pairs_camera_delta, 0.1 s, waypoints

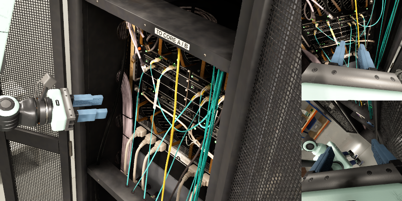R 84 317 780, -32 18 93, 94 21 28, 94. L -128 16 1048, 91 -6 40, 31 75 -59, 34. Camera 828, 6 -84 -54

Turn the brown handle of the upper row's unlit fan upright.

R: position x=+1 y=+0 z=+0 rotation rx=-0.1 ry=-0.2 rz=+0.1 | L: position x=+78 y=-46 z=+19 rotation rx=-8.3 ry=-4.3 rz=-23.1
